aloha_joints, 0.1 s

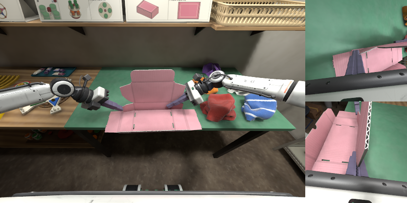R joints 84 44 -105 80 -38 52 -81, 509 -92 842, -4 76 -65, 100 2 -4, 2. L joints 80 64 -95 108 98 -44 44, 487 177 840, 26 -54 -80, 5 -82 57, 0. Torso joints 315. Base. Head 0 49. Camera 145 1 1282, 66 0 -75, 0 -100 0
[1.399, 1.113, -1.661, 1.883, 1.712, -0.771, 0.770, 0.00, 1.462, 0.772, -1.831, 1.404, -0.655, 0.903, -1.413, 0.02, 0.315, 0.000, 0.000, 0.000, -0.001, 0.849]

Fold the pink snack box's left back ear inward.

[1.383, 1.043, -1.694, 1.984, 1.560, -0.726, 0.974, 0.00, 1.460, 0.758, -1.836, 1.420, -0.661, 0.869, -1.398, 0.01, 0.314, 0.000, 0.000, -0.001, -0.001, 0.848]
